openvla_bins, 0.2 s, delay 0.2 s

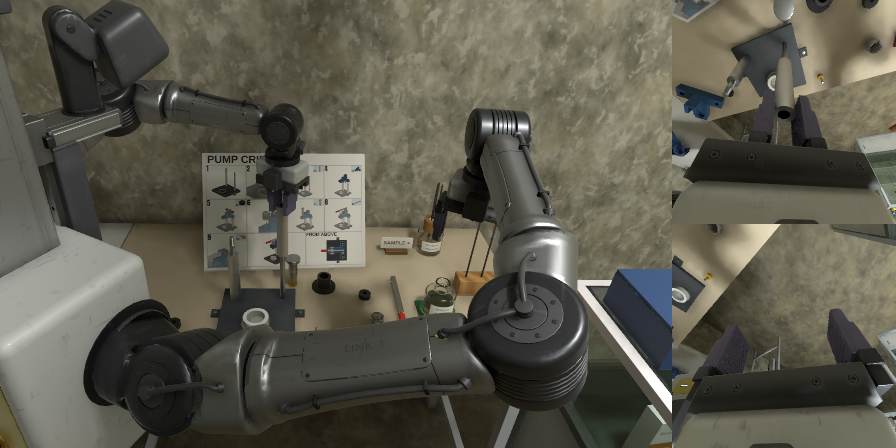R 216 23 761, -6 85 52, 90 27 -35, 94. L -112 -39 1001, -6 85 52, 89 28 -35, 23. Base. Camera 763, 6 -85 -52

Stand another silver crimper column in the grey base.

128 128 128 128 128 128 255 126 151 142 128 128 128 0 128 128 128
